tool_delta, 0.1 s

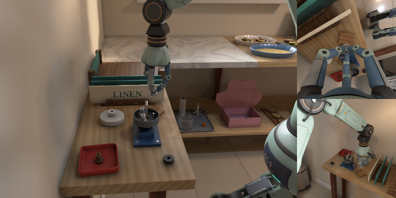R 27 354 750, -1 100 0, 64 1 -77, 8, tips 0 -12 146, 10 6 146, -11 6 146. Base. Camera 456, 1 47 88, 100 -1 0

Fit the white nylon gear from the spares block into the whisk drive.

R490510453499501503492t500509496i489493494m510493494 B500500500
